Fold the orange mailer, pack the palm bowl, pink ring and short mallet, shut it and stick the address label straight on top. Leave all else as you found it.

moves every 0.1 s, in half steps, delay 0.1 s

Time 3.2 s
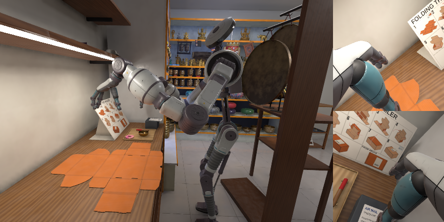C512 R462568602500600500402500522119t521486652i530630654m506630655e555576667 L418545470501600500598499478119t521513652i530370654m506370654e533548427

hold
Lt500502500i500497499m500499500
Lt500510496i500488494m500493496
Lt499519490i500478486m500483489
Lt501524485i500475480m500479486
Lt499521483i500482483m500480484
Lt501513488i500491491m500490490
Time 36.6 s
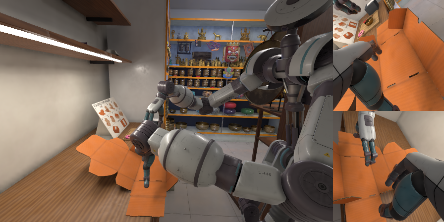C512 R486572469499600500435500424051t522521653i529591654m506592654e580558561 L483601405491600500513501401119t523537635i530340630m506344634e583560324

R520546399t500502500i500502500 L550452466508468480500
R512550405 L560474457510456473500m500498499
R497564421 L567488449512450469500
R483580439 L571490448514448468500t500501499
R476596460 L573490447512448469500
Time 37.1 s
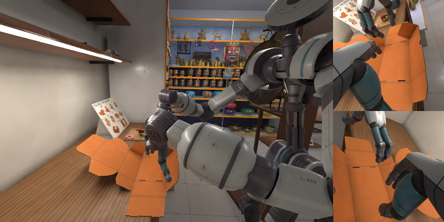C512 R487586446500600500435500424050t522523653i529593654m506593654e577566546 L499592395511599509550502413119t521544630i530340630m506340632e598557310

R481606477 L571492448512450469500
R489602491 L570492447513450471500
R496590498 L572492446513448471500
R498570501 L573490447512448469500
R501554502 L569490452514450468500e582444443
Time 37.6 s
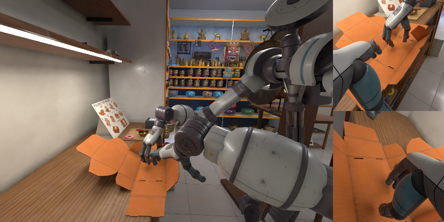C512 R484609443500600500435500424050t522523653i529593654m506593654e581573541 L518588382527592529584493446119t522544630i530340630m506340632e622549293

R501532502 L556494464514452468500
R502522503 L540496481513452466500
L524498502513452463500
L509496516515454462500
Ri501500501 L502496526516456461500
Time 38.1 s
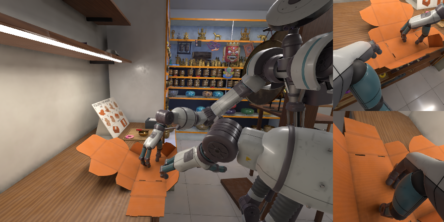C512 R484611443500600499434499424050t521523653i529593654m506593654e582573541 L529585379535577554594469483119t522544630i530340630m506340632e633541286

Rt500500501 L500496530515456462500
Ri501501501 L500494530515454462500
L501494529515454462500
L501494529515456462500
L501494532513456463500
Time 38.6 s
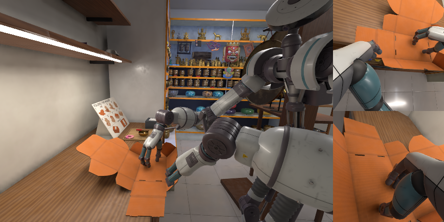C512 R484611443500600499434499425049t522523654i530593655m506593654e582573541 L530583388531556577578439513119t522544630i530340630m506340632e632545289

L501494532514454465500
Rt499499500 L504494532516454464500
L505494531515454462500
Ri500502500 L504494532515456462500
L502496533513456463500
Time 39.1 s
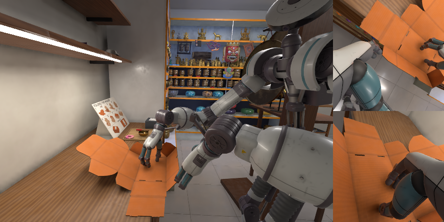C512 R484611443500600499434499425049t522523653i530592655m506593654e582573541 L530580397510538592544415530119t522544630i530340630m506340632e632550292

L501500532514458465500
L494510529510470476500
L486522525505484486500
L478534524
L474542522500498497500
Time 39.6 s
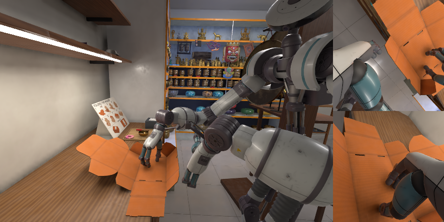C512 R484611443500600499434499425049t521523653i530593654m506593654e582573541 L528584404495530595521407531119t522544630i530340630m506340632e631558297

L474544522
L475540520
Rt499498500i501502501 L484526512
hold
hold
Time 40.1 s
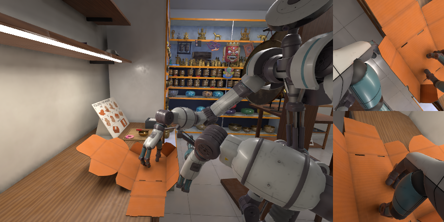C512 R484611443500600499434499425050t522523653i530592654m506593654e582573541 L524592408495530595520407531119t522544630i530340630m506340632e628563302

L497502500
L492500499
L465490493
Ri500503501 L436478487
L424472501500504500500
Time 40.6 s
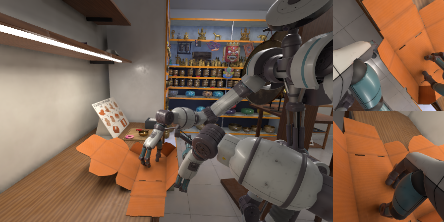C512 R484611443499600499434499425050t522523653i530593655m506593654e582574541 L518589407495530595520407531119t522544630i530340630m506340632e623563304

L428474523499508498500
L442484550498512497500i501500501
L455492567496514495500
Ri501504500 L472504580496516495500
L483514582496518495500i501502502
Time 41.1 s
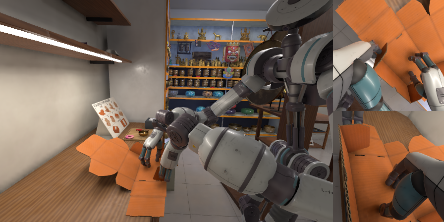C512 R484611443499600499434499425050t521522653i530592655m506593654e582574541 L505585419506533594520407531119t522544630i530340630m505337630e602566316

Ri501505500 L501524576498512497500
L513526562i500501500m500506504
Rt499500500 L508504504503498500500i499500499m499504502
Ri500505501 L496482444504492502500m499503501
Rt499500501 L498488405505486504500
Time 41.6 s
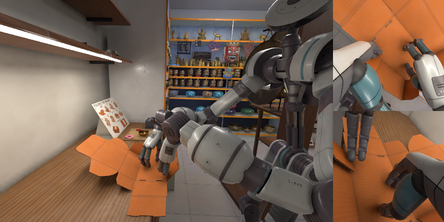C512 R484611443500600499434499425050t521523653i530593654m506594654e582573541 L505586425509534594521407532119t522544630i530341630m506341632e599568319

Rt500502500i500501500 L504508400506482505500
Rt501506500i500498500m500499500 L477510413505484504500m500499500
Rt501505499 L438500429504488502500m500498499
L409496443501492502500
Rt501504500i500498500 L400502451501494502500
